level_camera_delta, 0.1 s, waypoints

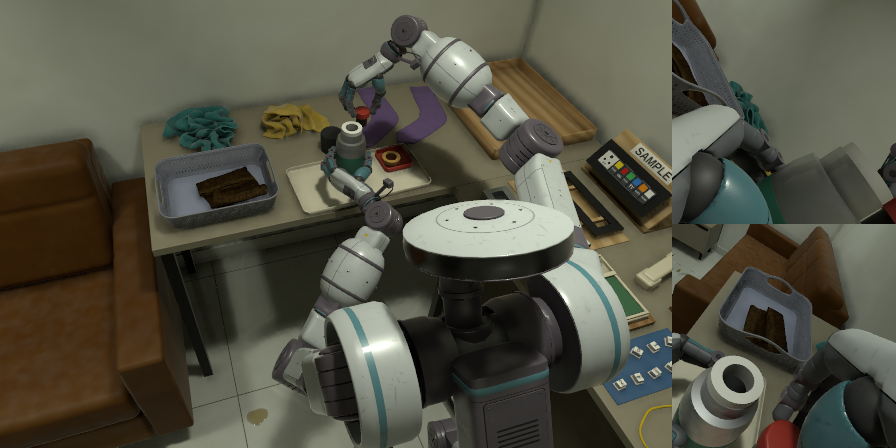R 95 867 1266, -1 100 0, -99 -1 -13, 36, tips 22 28 153, 30 85 155, 6 85 155. L 62 971 1181, 13 0 99, 99 2 -13, 78, tips 26 -10 154, 31 -109 155, 6 -108 154. Base. Camera 1890, 1 73 68, 100 -2 0

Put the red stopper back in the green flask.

R492473493500489500485t501518496i500490498m500494498 L500507502498500497486t500450489i498532496m500518497 B500500500
